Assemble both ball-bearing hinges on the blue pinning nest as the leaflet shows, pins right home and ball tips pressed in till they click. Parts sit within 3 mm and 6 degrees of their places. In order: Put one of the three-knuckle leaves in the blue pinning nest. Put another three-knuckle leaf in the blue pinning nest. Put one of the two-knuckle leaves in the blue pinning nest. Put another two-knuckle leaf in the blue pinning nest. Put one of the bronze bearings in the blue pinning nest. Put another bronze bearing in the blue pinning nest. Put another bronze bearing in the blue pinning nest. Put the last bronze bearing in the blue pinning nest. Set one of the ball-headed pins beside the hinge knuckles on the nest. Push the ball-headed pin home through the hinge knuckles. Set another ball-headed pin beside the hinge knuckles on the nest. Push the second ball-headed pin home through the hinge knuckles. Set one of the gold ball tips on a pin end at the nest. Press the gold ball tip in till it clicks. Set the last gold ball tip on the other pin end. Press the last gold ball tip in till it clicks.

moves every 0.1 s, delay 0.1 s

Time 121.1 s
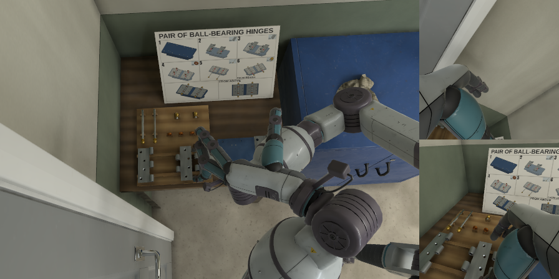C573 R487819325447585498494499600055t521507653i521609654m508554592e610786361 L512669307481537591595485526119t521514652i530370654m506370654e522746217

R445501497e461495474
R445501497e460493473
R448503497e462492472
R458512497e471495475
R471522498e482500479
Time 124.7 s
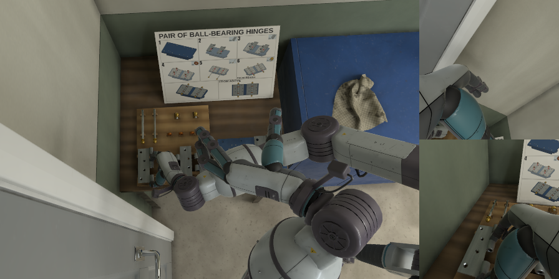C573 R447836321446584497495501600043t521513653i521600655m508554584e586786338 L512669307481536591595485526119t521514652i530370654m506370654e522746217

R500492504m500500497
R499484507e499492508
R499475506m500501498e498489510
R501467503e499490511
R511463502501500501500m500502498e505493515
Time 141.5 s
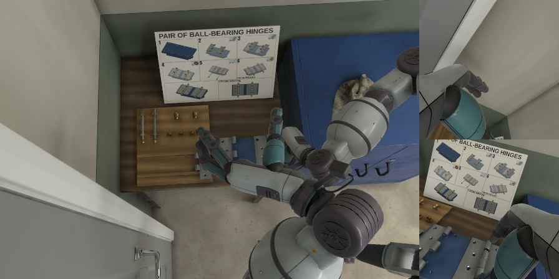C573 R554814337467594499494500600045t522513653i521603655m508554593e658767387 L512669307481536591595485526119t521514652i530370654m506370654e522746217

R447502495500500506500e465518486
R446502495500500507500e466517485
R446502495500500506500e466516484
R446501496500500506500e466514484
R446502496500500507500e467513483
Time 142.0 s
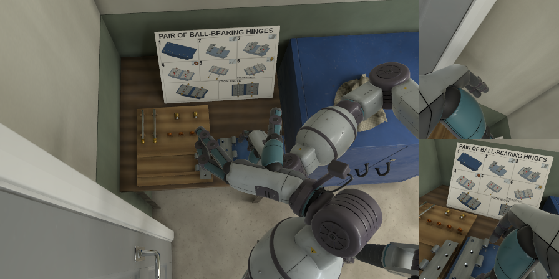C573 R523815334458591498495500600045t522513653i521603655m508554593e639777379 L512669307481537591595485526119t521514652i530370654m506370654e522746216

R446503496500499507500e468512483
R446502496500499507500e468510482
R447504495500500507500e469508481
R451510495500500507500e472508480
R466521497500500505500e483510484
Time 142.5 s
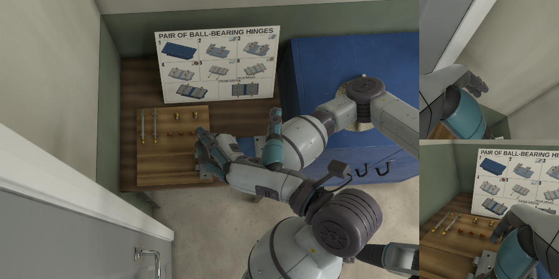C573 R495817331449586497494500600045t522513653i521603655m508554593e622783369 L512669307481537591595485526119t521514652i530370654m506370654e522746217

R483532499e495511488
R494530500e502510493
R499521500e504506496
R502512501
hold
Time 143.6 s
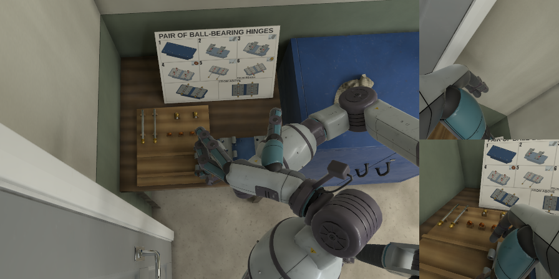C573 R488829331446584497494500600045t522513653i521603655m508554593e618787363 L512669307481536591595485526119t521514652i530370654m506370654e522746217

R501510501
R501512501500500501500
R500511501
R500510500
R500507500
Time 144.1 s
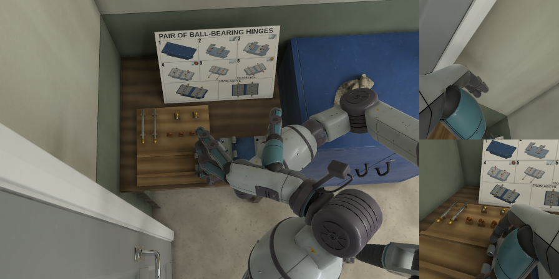C573 R488834331445583496494500600045t522513653i521603655m508554593e619789362 L512669307481537591595485526119t521514652i530370654m506370654e522746217

hold
hold
Rt500502500i500499500
Rt500506500i500495500
Rt500509500i500492500
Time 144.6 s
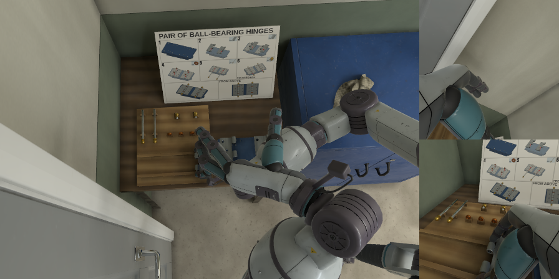C573 R488836331445583497494500600045t522513653i521603655m508554593e620790362 L512669307481536591595485526119t521514652i530370654m506370654e522746217

Rt500510500i500490500
Rt500502500i500499500
Rt500504499i501496499m500500496
hold
R500498500t500507499i501494499m500500496
R500495500m500500496
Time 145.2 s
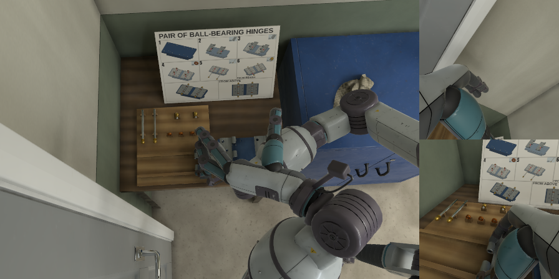C573 R488836331445583497494500600038t522518653i522598654m508554590e620790362 L512669307481536591595485526119t521514652i530370654m506370654e522746217

Rm500500496
Rm500500496
R500500500m500500496
hold
R500498500t501507500i501492500m500501498
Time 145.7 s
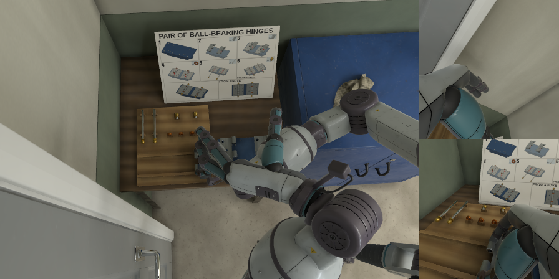C573 R488835331445583497494500600037t521519653i522598654m509554584e619790362 L512669307481536591595485526119t521514652i530370654m506370654e522746217

R500492501t502514499i502486499e498495504
R501484502t502521497i502479497m500501499e497492506
R500475502500500499500t502521497m500501498e496491506
R502469501500500498500t502522496i502479496e495491506
R507462500500500497500m500500498e496488510
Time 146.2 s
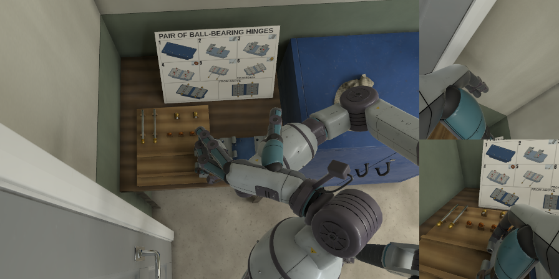C573 R488830332445583497494500600035t521520653i522596654m509555581e619787364 L512669307481536591595485526119t521514652i530370654m506370654e522746217

R516461501500500497500e502486513
R531473504500500497500e516489517
R545487506501500497500e530491519
R553499506501499497500e537493520
R552500506500499497500e538491519
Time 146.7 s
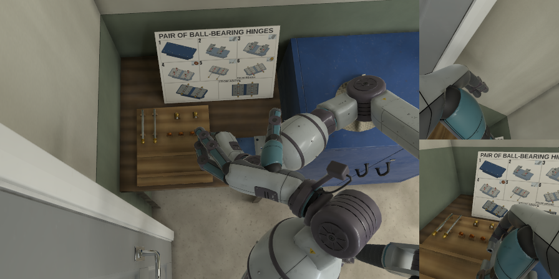C573 R500814333449586497494500600035t522520653i521596654m509555579e624782371 L511669307481537591595485526119t521514652i530370654m506370654e522746216

R547504505500500497500e535491517
R538504504500500497500
R525508502
R513512501
R504509501
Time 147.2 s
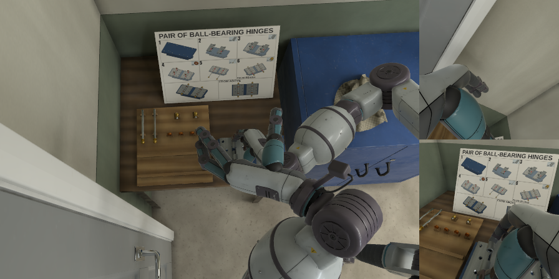C573 R522816336452588497493499600035t522520653i521596654m509555579e640778379 L512669307481536591595485526119t521514652i530370654m506370654e522746217

hold
R500500500
hold
hold
hold
R500500500500500498500
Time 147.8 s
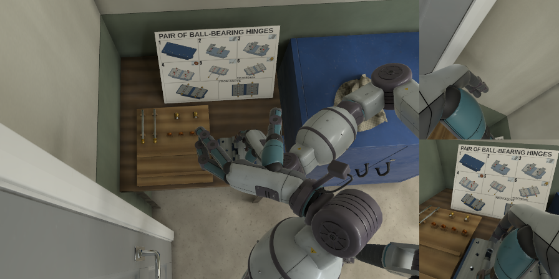C573 R523818336452588497493500600035t522520653i521596654m509555579e642778379 L512669307481536591595485526119t521514652i530370654m506370654e522746217

R499501500500500495500
R498502500501500494500
R498503500501500494500
R499505500500501495500
R500506500
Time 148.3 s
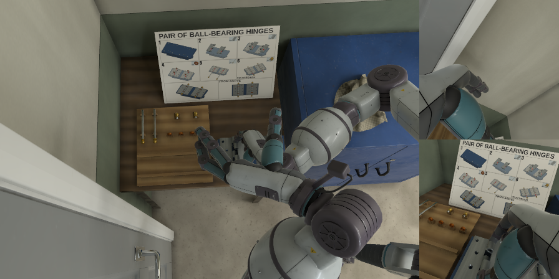C573 R522820336459591498493499600035t522520653i521596654m509555579e638779378 L512669307481537591595485526119t521514652i530370654m506370654e522746217

R500506500
R500505500
R500502500
hold
hold
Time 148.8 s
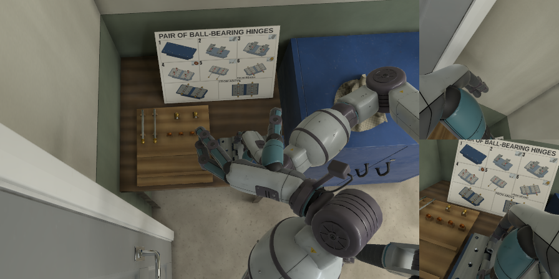C573 R522822336461592498494500600035t522520653i521596654m509555579e638780377 L512669307481537591595485526119t521514652i530370654m506370654e522746217

R500500500
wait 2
Rt500511499i501489499
Rt500501500i500499500
Rt500499500i500501500
hold
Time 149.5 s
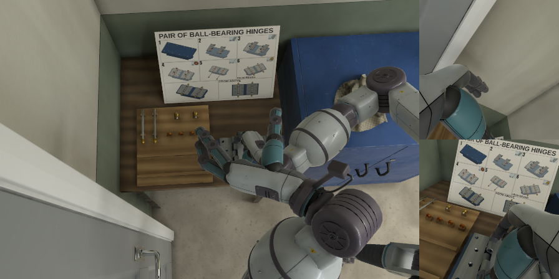C573 R522822336461592498494500600036t521519653i521596654m509555579e638780377 L512669307481536591595485526119t521514652i530370654m506370654e522746217

hold
Rt500501500
Rt500497500i500503500
hold
Rt500497500i500503500
Rm500499503
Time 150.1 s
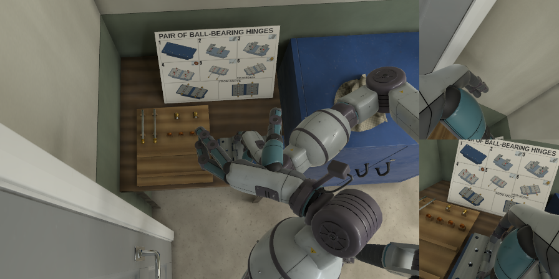C573 R522822336461592498494500600041t522516653i521600654m509555579e638780377 L512669307481536591595485526119t521514652i530370654m506370654e522746217

R504496500m500499507
R509489500m500498509e505492507
R513485501m500500509
R515487502m500500506
R513493500m500501504
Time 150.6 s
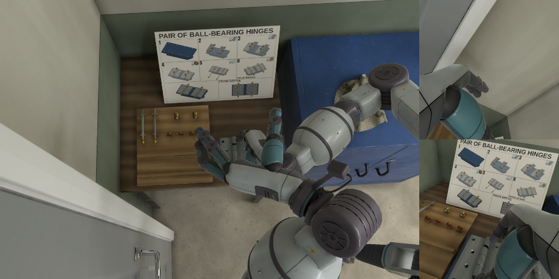C573 R525818336460592498494499600043t522514653i521601654m509554588e640777379 L512669307481536591595485526119t521514652i530370654m506370654e522746217

R506496500
hold
Rm500500501
hold
hold
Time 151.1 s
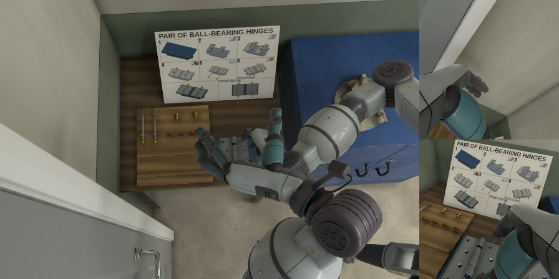C573 R529816336461592498494500600043t522514653i521601654m509554592e642776380 L512669307481536591595485526119t521514652i530370654m506370654e522746217

R499496502501494499500
R495493504502488498500
R487494510503481498500
R479498515504476497500t500502500i501498500e509472518
R474500520505472496500t500505500i500494500
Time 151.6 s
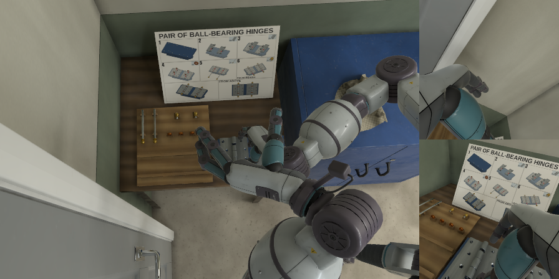C573 R526815338464593495479497598043t522514653i521601654m509554593e643772383 L512669307481536591595485526119t521514652i530370654m506370654e522746217

R472500522505469496500t500509500i501491500
R471501522504468496500t500511500i501490500
R471500522504468497500t500511500i501489500
R471500522504468497500t500510500i501489500
R471501522504469497500t500509500i500496500e493478508
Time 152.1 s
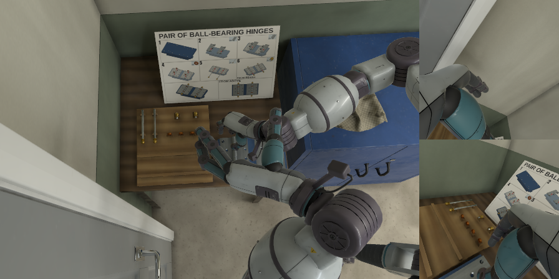C573 R512815348477597488431493572026t522526653i522590654m509554593e645758391 L512669307481536591595485526119t521514652i530370654m506370654e522746216

R470500522504469497500t500502500i500496500
R470501522505469496500t500503500
R473504519505469496500t500503499i500495499m500500499
R476508516504471497500t500501500i500500501m499500500
R483519512502481499500t500502500i500498500m500500499
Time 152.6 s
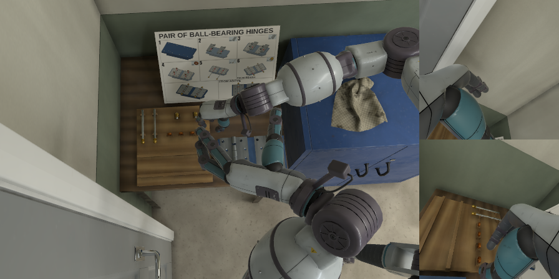C573 R499817357491599488404495528015t521533653i523583655m509554593e637750393 L512669307481537591595485526119t521514652i530370654m506370654e522746216

R490530508t500508498i501493498m500500497
R497532503t499500500i500499500m500500501
R499523502t500498501
R499511500t500496501i499504501m500500502
hold
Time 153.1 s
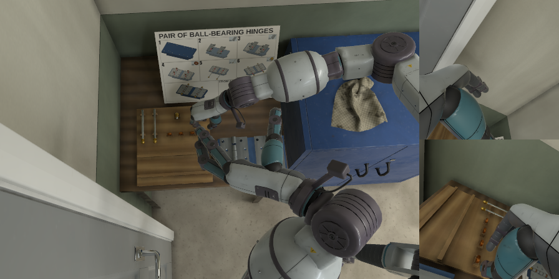C573 R493829362496599489400497506011t521536653i523580655m508554592e631754390 L512669307481537591595485526119t521514652i530370654m506370654e522746217

hold
hold
R499504497
R499507494500499500500
R499510493500499501500
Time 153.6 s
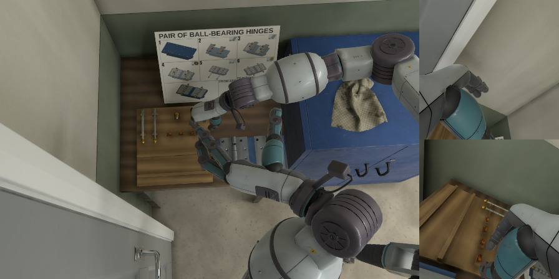C573 R492831361496599489400496506013t521535653i523581655m508554593e631754389 L512669307481536591595485526119t521514652i530370654m506370654e522746216

R498510496
R499510497e497502499
R500508499
R500505500
hold
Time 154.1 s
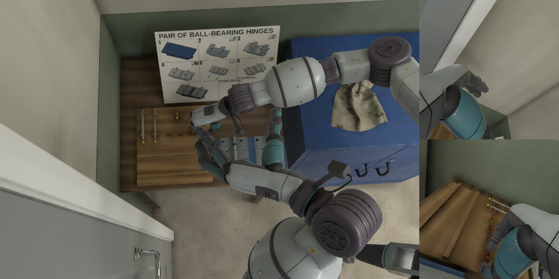C573 R492836359495599489400496505013t521535653i523581655m508554593e630756389 L512669307481537591595485526119t521514652i530370654m506370654e522746217

hold
Rt500502500i500499500
Rt500505500i500496500
Rt500508500i501492500
Rt500504500i501491500
Rt500504500i501496500
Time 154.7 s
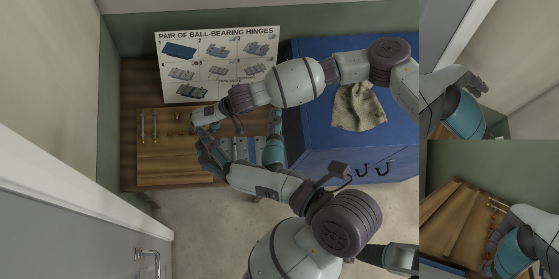C573 R492836359495599489400495505007t521539653i523578655m508554593e630756388 L512669307481536591595485526119t521514652i530370654m506370654e522746217

Rt500501500i500500499
Rt500504499i500497499m500500499
Rt501507498i501493498m500500496
Rt501508497
Rt501509498i501492498m500500496
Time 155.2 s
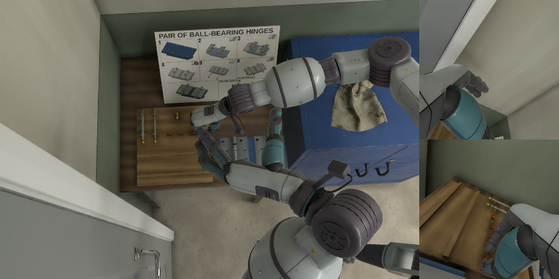C573 R492836359495599489400495505003t521541653i524574655m508554592e630756388 L512669307481536591595485526119t521514652i530370654m506370654e522746217

Rt501509498m500500496
Ri501492498m500500496
Rm500500496
R500499500
R500491500t500507498i501493498m500500496
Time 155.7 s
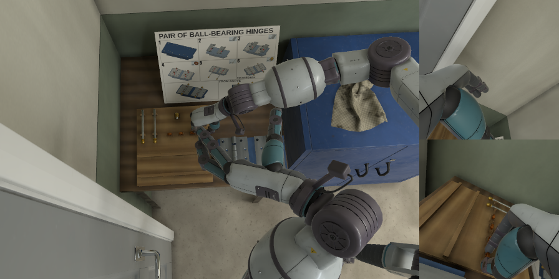C573 R492836359495599489400495505002t522542653i524573655m509554585e630756388 L512669307481536591595485526119t521514652i530370654m506370654e522746217

R500481500
R503471498t501506498i501494498m500500496
R510467495500499499500m500501497
R521468488
R532472482
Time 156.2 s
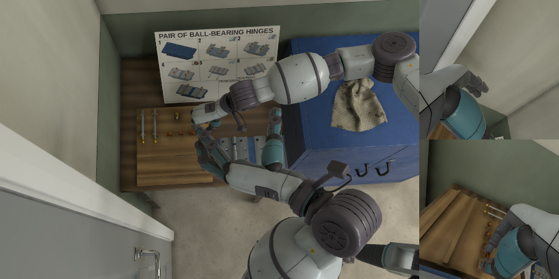C573 R494825358495599490400496505002t521542653i524573655m509555580e633752391 L512669307481536591595485526119t521514652i530370654m506370654e522746217

R542482478500499499500
R545490476e532484510
R542498477i501495499
R535504481499499499500t501506499
R522512488
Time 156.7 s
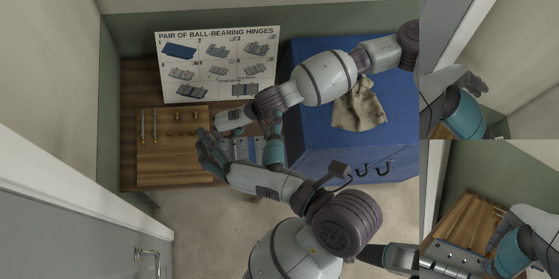C573 R514816348495599490400495504002t522542653i524573655m509556579e648745396 L512669307481536591596485526119t521514652i530370654m506370654e522746217

R509514495
R502510499
hold
hold
hold
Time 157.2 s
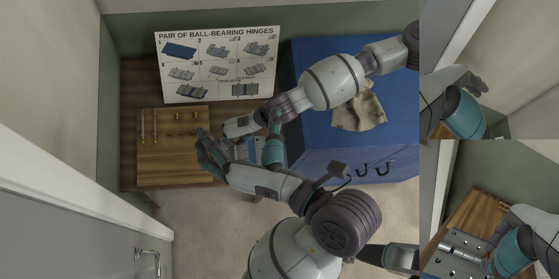C573 R519821345496599490400496503002t522542653i524574655m509556579e651745396 L512669307481537591595485526119t521514652i530370654m506370654e522746217

R501503500
R500506501
R500508502
R500507501
R500507500
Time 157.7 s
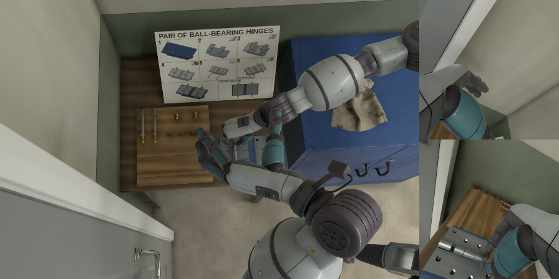C573 R520823345496599489400496503002t522542653i524574655m509556579e651746396 L512669307481536591595485526119t521514652i530370654m506370654e522746217

R500506500
hold
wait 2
R500500500t500503499i500497499
Rt500499500i500499500
Ri500501500
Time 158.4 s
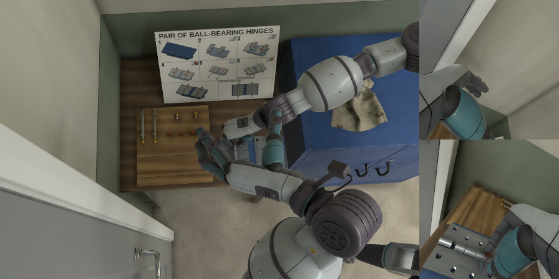C573 R520825345496599489400496503003t522542653i524574655m509556579e651747396 L512669307481536591595485526119t521514652i530370654m506370654e522746217

hold
Rt500499500i500501500
Ri500502500
Rt500495500i499505500
Rt500496500m500500501
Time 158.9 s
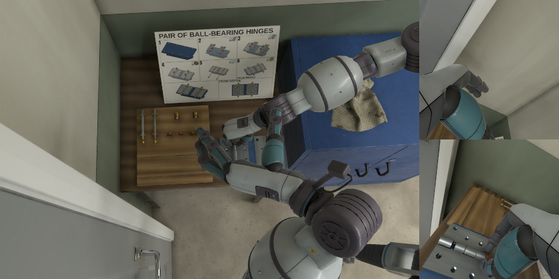C573 R520825345496599489400496503005t521540653i524576655m509556579e651747396 L512669307481536591595485526119t521514652i530370654m506370654e522746217

Rm500501504
Rm500499505
Rm500499509
Ri500499500m500500506
Rm500501505
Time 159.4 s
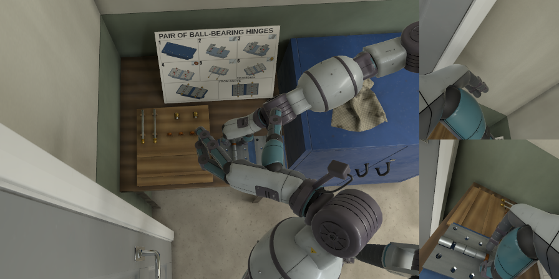C573 R520825345496599489400496503011t521536653i523581655m509555585e651747396 L512669307481536591595485526119t521514652i530370654m506370654e522746217

Rm500500503
Rm500500503
R499495500
R498485501m500500502
R488482505t500498500i499502500
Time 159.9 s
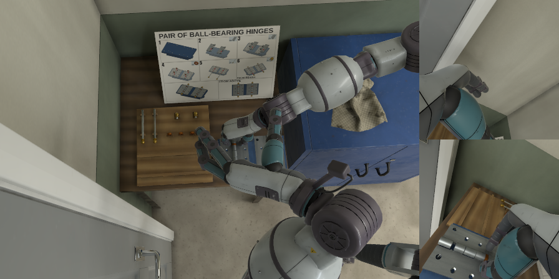C573 R519824345496599489400496503011t521536653i523580655m509555591e651747396 L512669307481537591595485526119t521514652i530370654m506370654e522746217

R472488512m500499502
R457497517e467507494
R449501521e460509492
R446502522e458510489
R447503522e457511487
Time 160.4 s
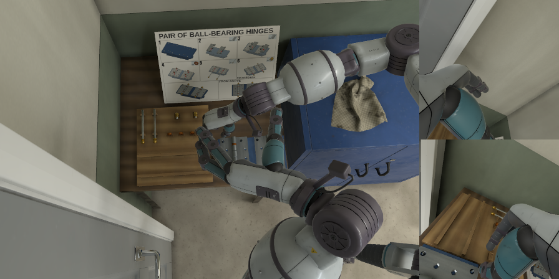C573 R501820353497599489400497503013t521534653i523581655m509554593e640748394 L512669307481537591595485526119t521514652i530370654m506370654e522746217

R453507520e461510486
R464519516
R477525510
R489523505
R498516502
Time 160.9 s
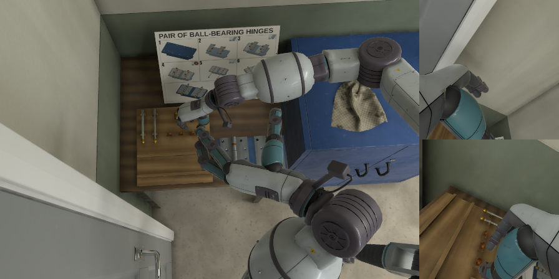C573 R482826360497599488400498502013t521534653i523581655m509554593e621754387 L512669307481537591595485526119t521514652i530370654m506370654e522746217

R502508500
hold
R501500500501500500500
hold
hold
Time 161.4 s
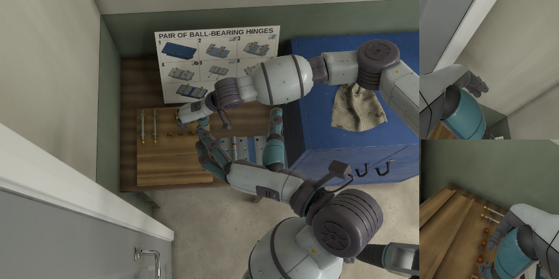C573 R482830360497599490400497503013t521534653i523581655m509554593e621756386 L512669307481536591595485526119t521514652i530370654m506370654e522746217

hold
R500504497
R500507495499500501500
R501510495
R500510497
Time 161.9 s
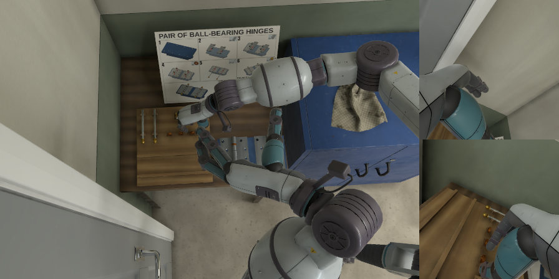C573 R482832359496599489400497503013t521534653i523581655m509554593e620757385 L512669307481536591595485526119t521514652i530370654m506370654e522746217

R500510498
R500509499
R500505500
hold
hold
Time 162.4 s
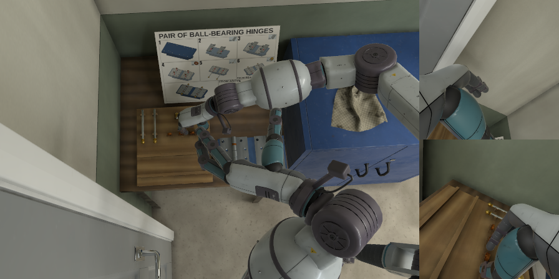C573 R481836358496599489400496503013t521535653i523581655m509554593e620759384 L512669307481536591595485526119t521514652i530370654m506370654e522746217

Rt500503500i501494499
Rt500506500i501493499
Rt500509500i501494500
Rt500504500i500496500
Rt500499500i500499500
Rt500502499i500496499m500500498
